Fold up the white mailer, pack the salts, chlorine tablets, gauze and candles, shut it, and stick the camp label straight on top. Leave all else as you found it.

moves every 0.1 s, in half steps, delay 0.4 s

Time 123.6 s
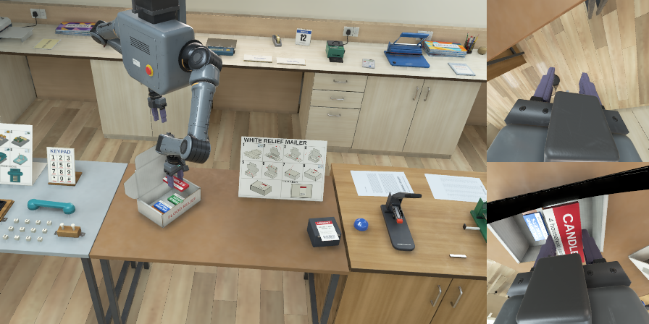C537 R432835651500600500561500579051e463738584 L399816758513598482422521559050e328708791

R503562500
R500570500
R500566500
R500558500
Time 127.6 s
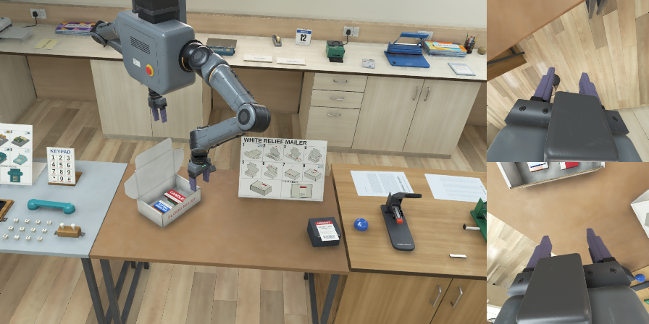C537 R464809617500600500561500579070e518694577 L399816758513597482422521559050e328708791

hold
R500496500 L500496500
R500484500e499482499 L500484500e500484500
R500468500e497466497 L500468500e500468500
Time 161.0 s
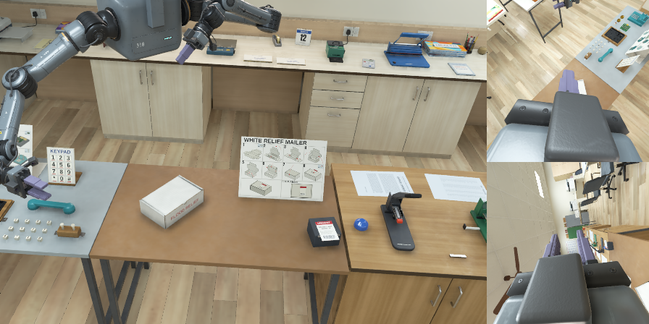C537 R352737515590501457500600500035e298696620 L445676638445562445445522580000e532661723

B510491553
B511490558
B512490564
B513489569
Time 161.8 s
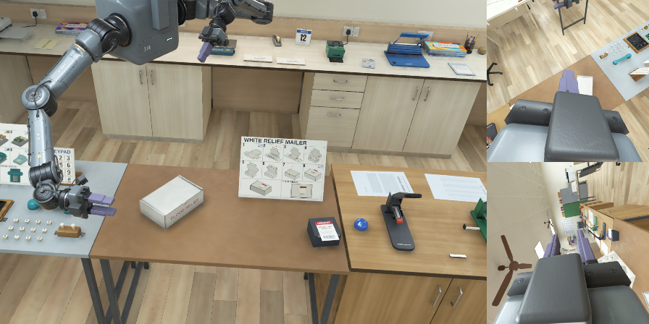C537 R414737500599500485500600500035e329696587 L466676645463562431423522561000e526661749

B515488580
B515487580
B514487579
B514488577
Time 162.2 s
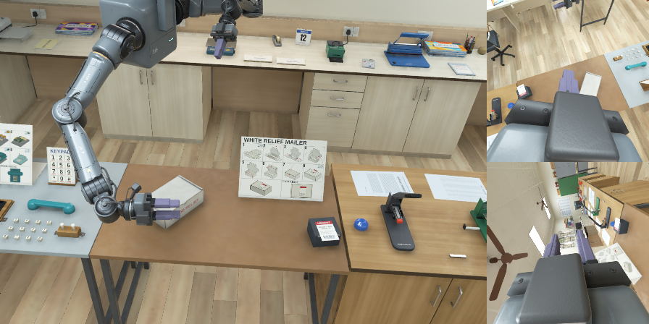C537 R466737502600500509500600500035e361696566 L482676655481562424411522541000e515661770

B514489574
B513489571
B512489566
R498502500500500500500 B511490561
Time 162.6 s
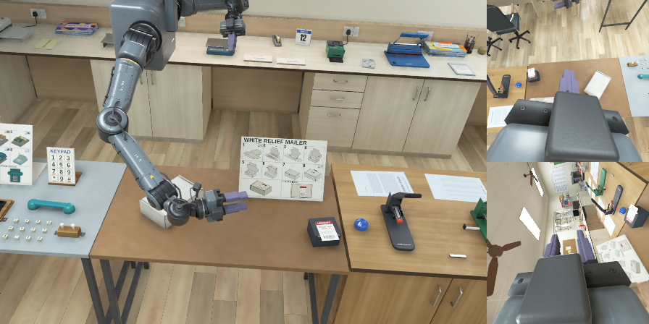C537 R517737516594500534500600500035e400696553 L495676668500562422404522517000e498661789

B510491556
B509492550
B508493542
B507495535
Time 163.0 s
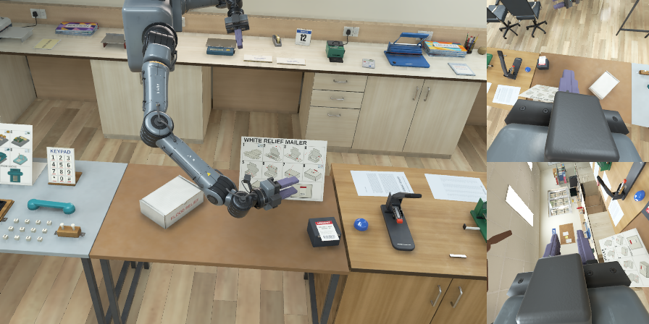C537 R553737536586500551500600500035e436696550 L502676681515562423402522499000e480661802

B505496527
B503497519
B502498511
hold
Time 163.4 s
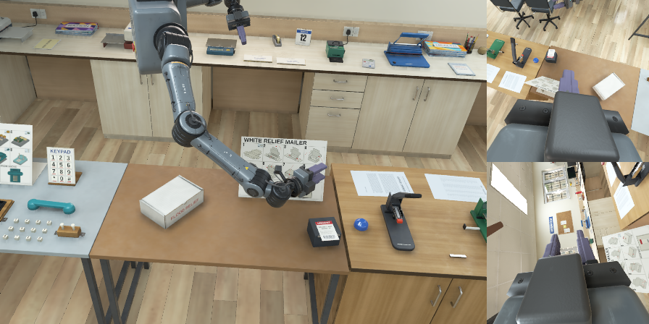C537 R579737557577500564500600500035e462696552 L506676692527562427404522483000e466661808

hold
hold
hold
hold
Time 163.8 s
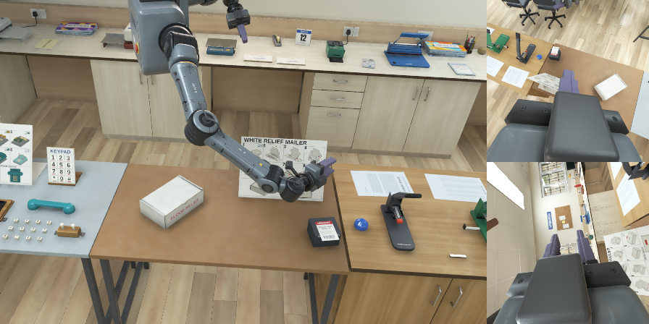C537 R589737567573500569500600500035e472696555 L508676697531562428405522477000e460661810

R500502500 L500502500
R500508500e500508500 L500508500e500508500
R500516500e500516500 L500514500e500516500
R500522500e498522499 L500520500e500522500
R500526500e500526500 L500526500e500526500
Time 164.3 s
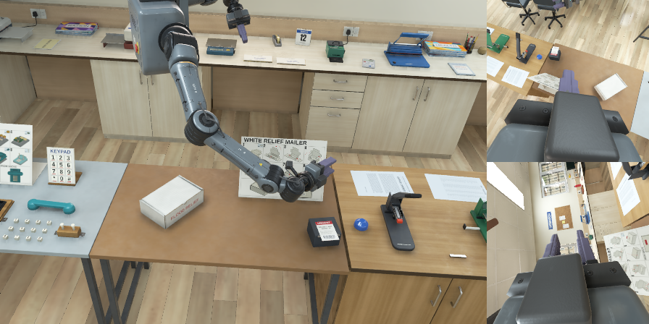C537 R589737567573500569500600500035e472696555 L508676697531562428405522477000e460661810

R500532500e500532500 L500534500e500532500
R500538500e500538500 L500540500e500538500
R500546500e501544503 L500544500e500544500
R500550500e505546504 L500550500e497546501
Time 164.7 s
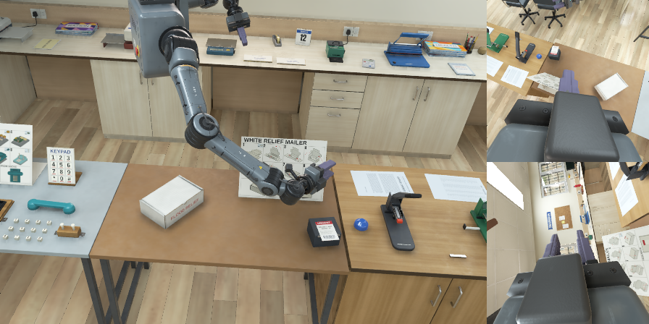C537 R589741567573500569500600500035e472699555 L508680697531562428405522477000e460664810

R500546500e503544503 L500546500e497544501
R500540500e500540500 L500540500e500540500
R500538500e500540500 L500540500e500540500
R500538500e498538499 L500538500e500538500
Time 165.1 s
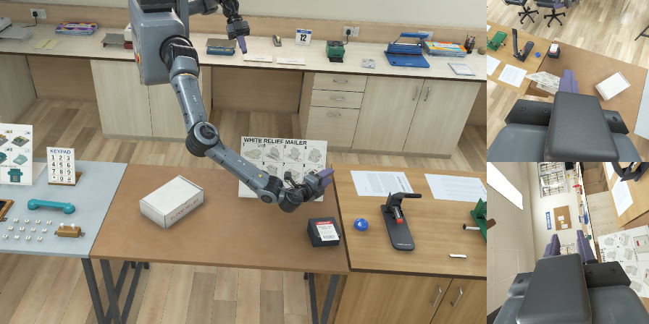C537 R589749567573500569500600500035e473707555 L508688697531562428405522477000e459673810

R500538500e501538498 L500536500e500538500
R500542500e500542500 L500542500e500542500
R500540500e500542500 L500542500e500542500
R500540500e500540500 L500540500e500542500
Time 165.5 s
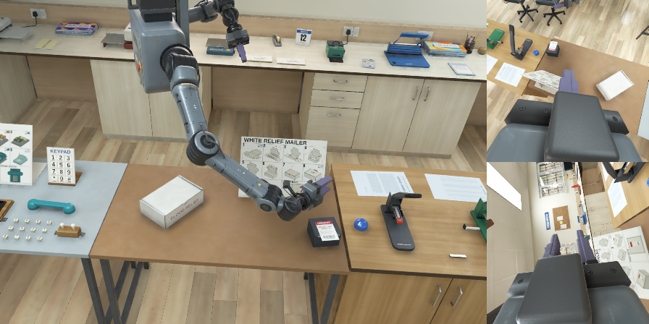C537 R589760567573500569500600500035e473717556 L508699697531562428405522477000e459682810

R500540500e500540500 L500538500e500540500
R500540500e500540500 L500542500e500540500
R500540500e500540500 L500540500e500540500
R500538500e500540500 L500538500e500540500
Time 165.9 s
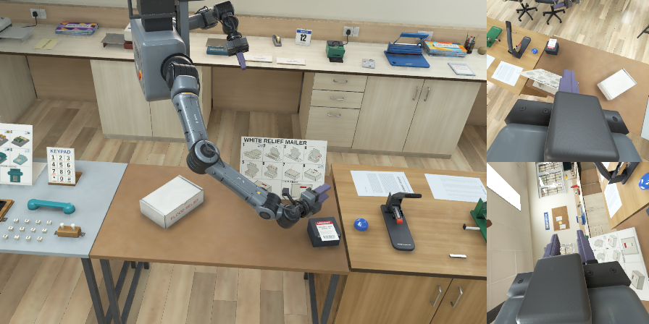C537 R589768567573500569500600500035e473726556 L508707697531562428405522477000e459691810

R500538500e500538500 L500538500e500538500
R500538500e500538500 L500538500e500538500
R500538500e500538500 L500538500e500538500
R500538500e500538500 L500538500e500538500
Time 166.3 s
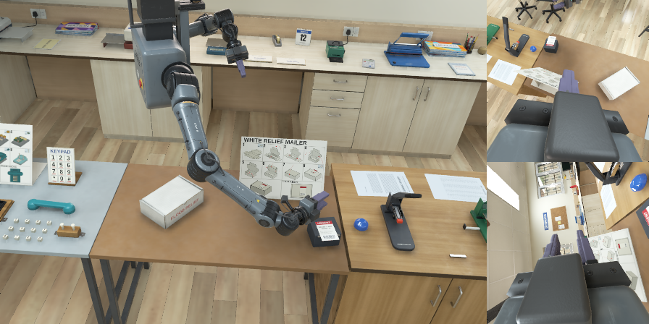C537 R589777567573500569500600500035e473735556 L508716697531562428405522477000e459700810

R500538500e500538500 L500538500e500538500
R500538500e500538500 L500538500e500538500
R500538500e500538500 L500536500e500538500
R500538500e500538500 L500536500e500538500
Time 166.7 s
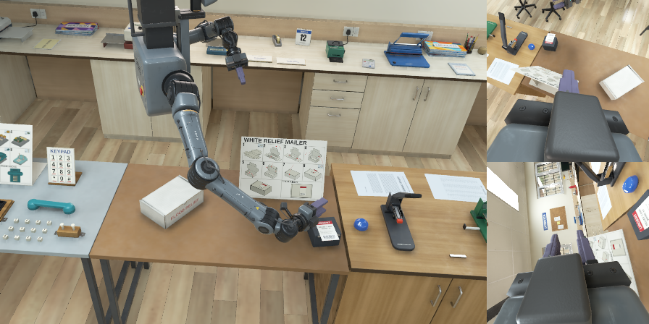C537 R589785567573500569500600500035e473744556 L508725697531562428405522477000e459709810

R500536500e501536498 L500538500e500536500
R500538500e500538500 L500540500e500540500
R500538500e500538500 L500538500e500538500
R500536500e500538500 L500536500e500536500
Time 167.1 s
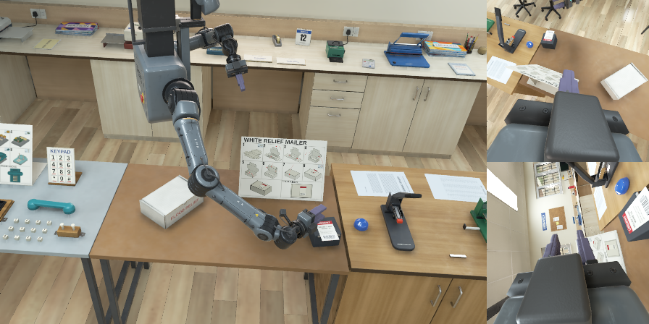C537 R589795567573500569500600500035e473752556 L508734697531562428405522477000e459718810

R500538500e500538500 L500538500e500538500
R500538500e500538500 L500536500e500538500
R500536500e500538500 L500536500e500536500
R500536500e500536500 L500538500e500536500
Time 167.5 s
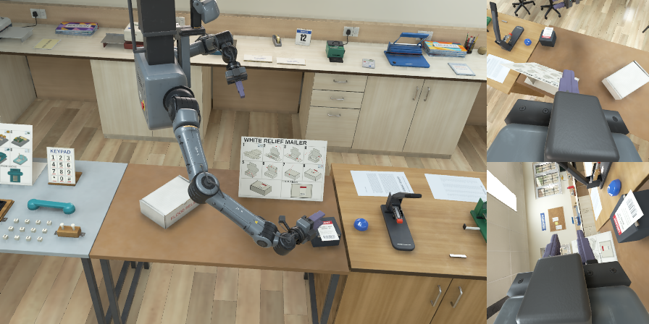C537 R589804567573500569500600500035e473761556 L508743697531562428405522477000e459726810

R500538500e500536500 L500538500e500536500
R500538500e500538500 L500538500e500538500
R500538500e500538500 L500538500e500538500
R500536500e500538500 L500536500e500538500
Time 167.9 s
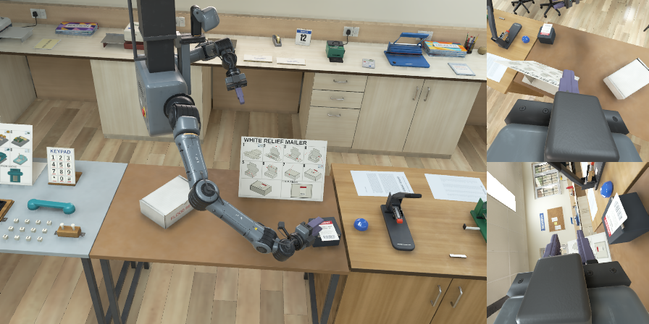C537 R589811567573500569500600500035e473769556 L508750697531562428405522477000e459735810

R500536500e500536500 L500536500e500536500
R500536500e500536500 L500536500e500536500
R500536500e501536498 L500536500e500536500
R500532500e497536497 L500532500e500534500
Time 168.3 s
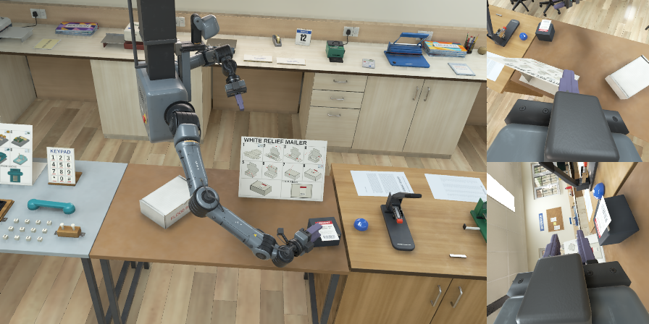C537 R589820567573500569500600500035e473778556 L508759697531562428405522477000e459743810

R500526500e496532494 L500526500e503532499
R500520500e497522497 L500520500e503524499
R500514500e498514499 L500514500
R500506500
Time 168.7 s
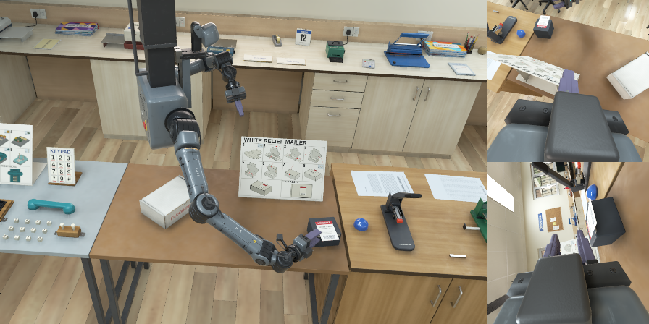C537 R589829567573500569500600500035e473786555 L508768697531562428405522477000e459751810

R500504500
hold
hold
hold
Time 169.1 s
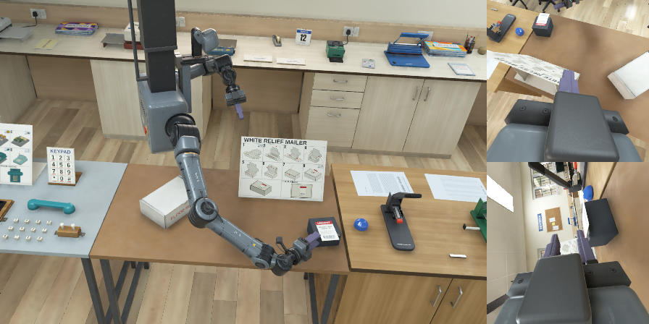C537 R589832567573500569500600500035e472791555 L508771697531562428405522477000e460756810

R511526504
R522552510
R529552519
R532542522
R532528524
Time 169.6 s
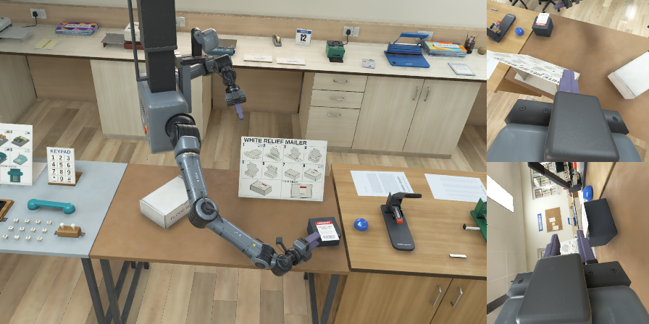C537 R589832567573500569500600500035e472791555 L508771697531562428405522477000e460757810

R533514527
R531506526
R527502525
R515502516
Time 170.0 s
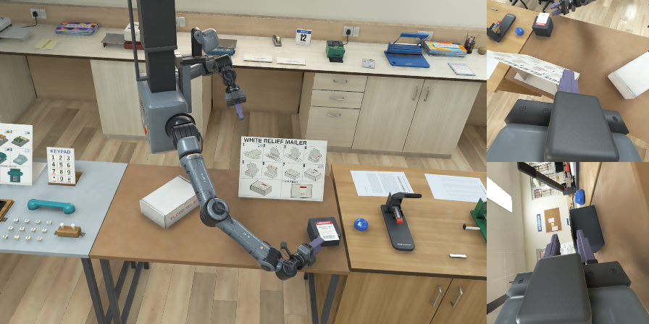C537 R595843570573500569500600500035e482798563 L508771698531562429405522477000e460757810

hold
hold
R501500498
hold
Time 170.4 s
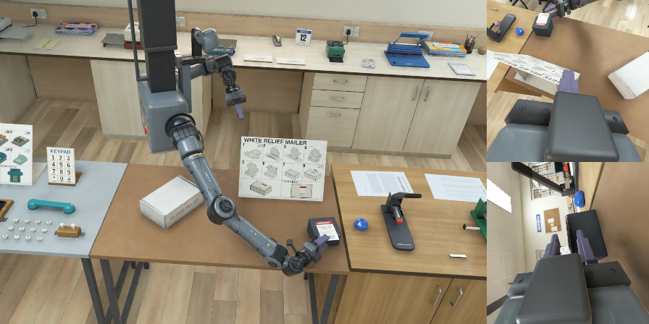C537 R601844576573500569500600500035e489799568 L508771697531562428405522477000e460757810

R500500500500500500465
hold
R500500500
hold
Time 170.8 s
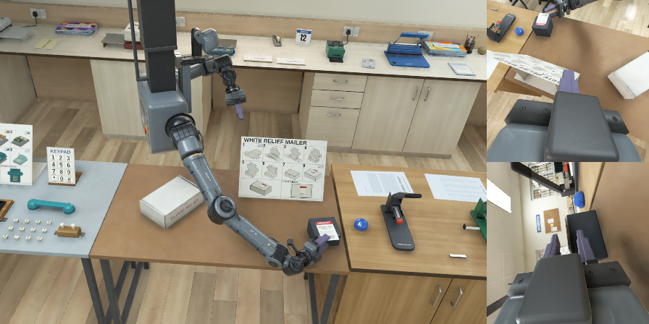C537 R602845577573500569500600500035e489799568 L508772697531562428405522477000e460757810

hold
hold
hold
hold
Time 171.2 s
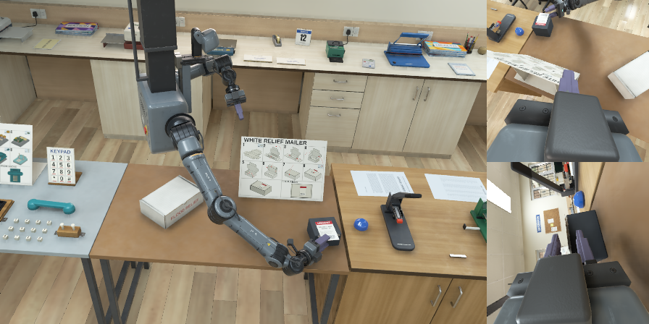C537 R602845577573500569500600500025e489799568 L508772697531562428405522477000e460757810

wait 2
R497494497
R494484494
R487470489
R483460483
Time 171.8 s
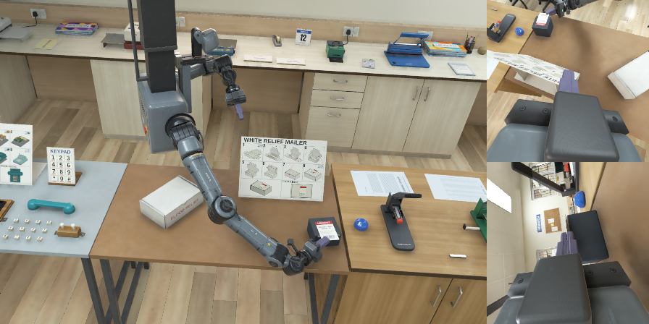C537 R602844577573500569500600500000e490799568 L508772697531562428405522477000e460757810

R483446481
R481436481
R478432479
R477436481
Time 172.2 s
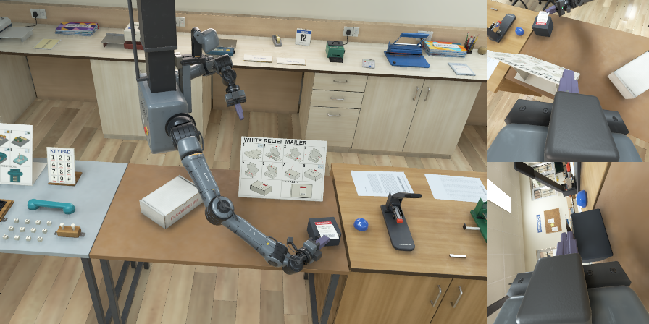C537 R602842576573500569500600500000e486797565 L508771698531562428405522477000e460757810

R487460489
R497486497
hold
hold
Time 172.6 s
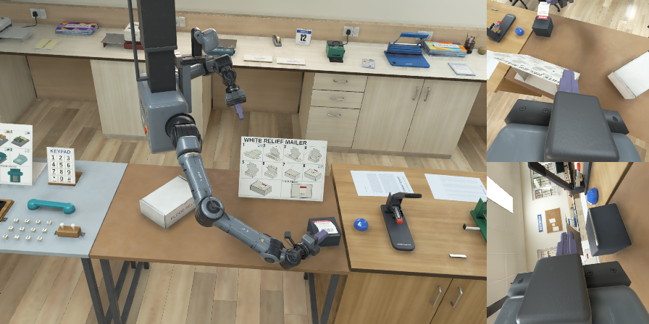C537 R597827571573501568500600500000e477790556 L508771697531562428405522477000e460757810

hold
hold
B497501500
B487505500
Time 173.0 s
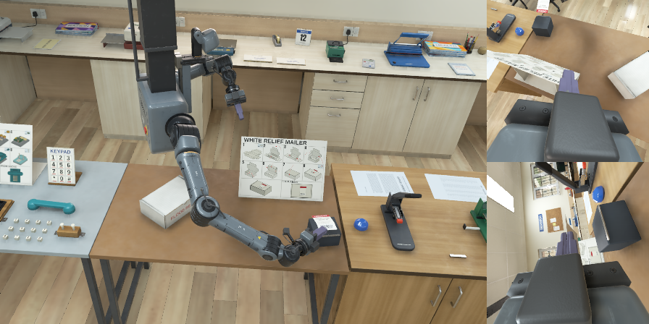C537 R595822570573500569500600500000e474787554 L508772697531562428405522477000e460757810

B474510500
B462515499
B453519499
B448521499
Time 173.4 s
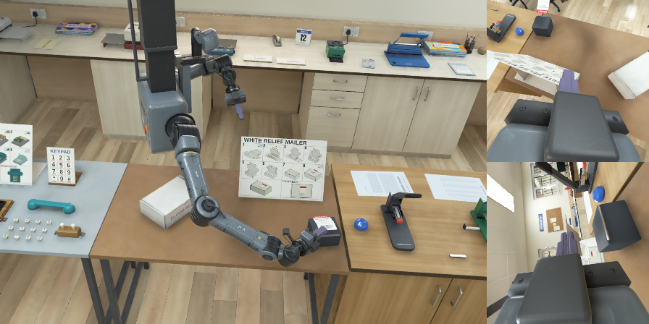C537 R595822570573500569500600500000e473788554 L508772697531562428405522477000e459757810

B446522500
B449521500
B455518500
B464514499
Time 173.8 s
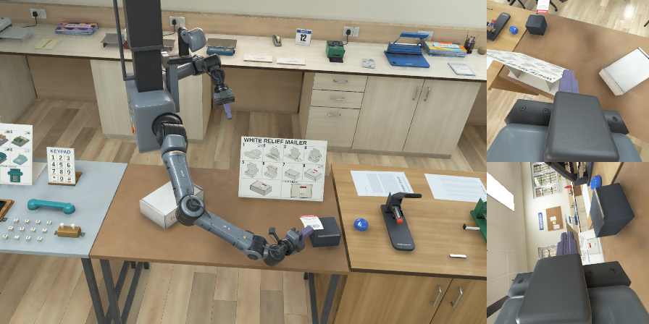C537 R578822570573500569500600500000e457788554 L491772698531562428405522478000e443757810

B475510499
B488505500
B498501496
B502499485
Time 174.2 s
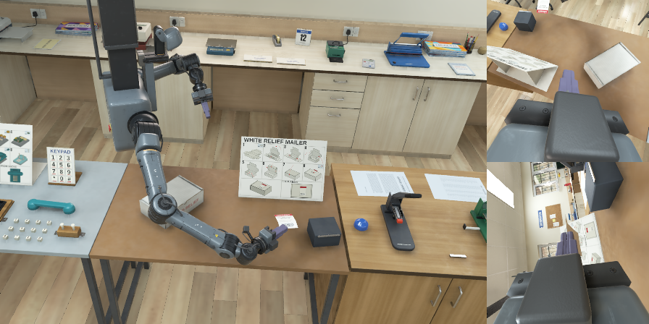C537 R552823571573500568500600500000e432788555 L465772699531563428405522478000e418757812

B501499472
B500500460
B499500449
B499500440
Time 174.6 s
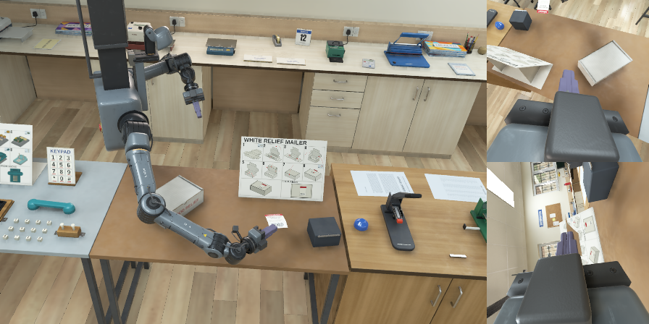C537 R544823571573500568500600500000e424788555 L458772699531562428405522478000e411757812

B499500433
B500500428
B500500427
B500500428
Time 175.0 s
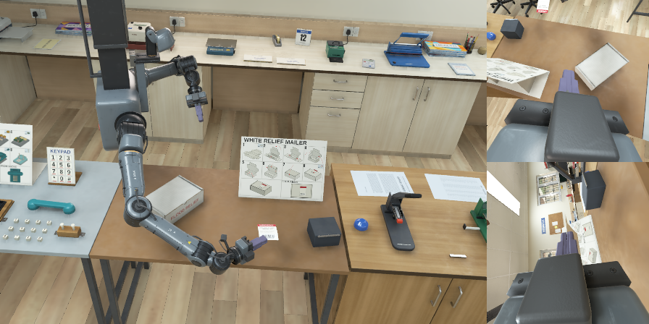C537 R531822550581500559500600500000e409787549 L460772688522562425403522490000e427757806

B500500431
B500500436
B500500444
B500500454
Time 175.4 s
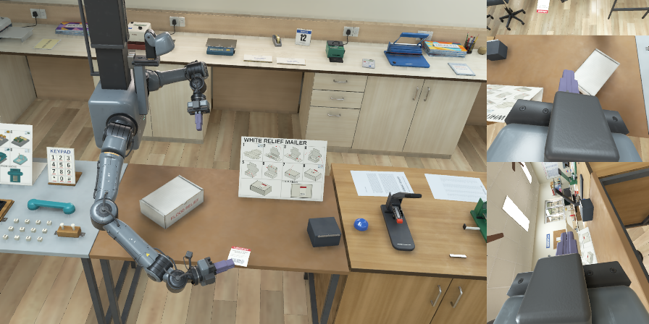C537 R498822518592500540500600500000e378787544 L459772668505562422403522511000e452757790

B500500465
B500500477
hold
hold
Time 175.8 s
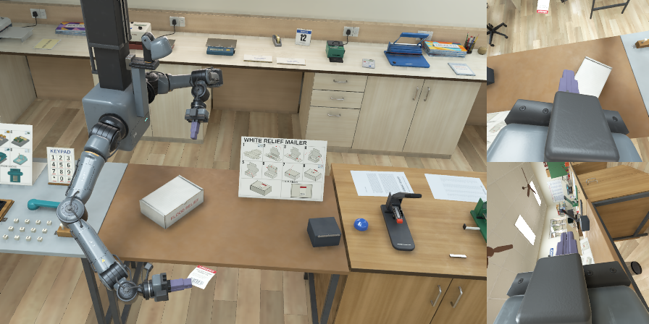C537 R462822496598500521500600500000e350787545 L454772650490562423407522530000e471757772

hold
hold
hold
R499500554500484500500 L467546501523504493500
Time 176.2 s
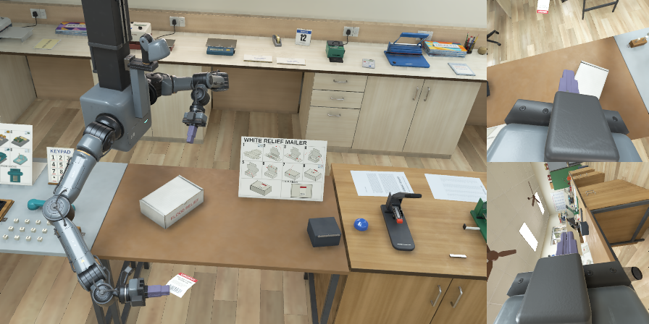C537 R448822490599500513500600500000e340788547 L451772644484562424410522537000e478757764

R496500609498470501500 L437590503548510484500e520436411
R492500625498466501500 L426600502555512482500e513396390
R492498627498464499500e474484503 L427600506555512482500e494378377
R494498626498464499500 L430600510555512482500e474384358
